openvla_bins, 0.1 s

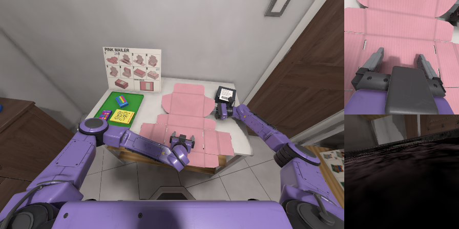R 215 -27 740, -97 -5 22, -18 78 -60, 0. L 64 124 651, 20 -24 95, 97 20 -15, 94. Base. Head 0 52. Camera 610, 0 -62 -79

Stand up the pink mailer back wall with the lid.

128 128 128 128 128 128 0 128 128 128 128 128 128 255 128 128 128 128 128
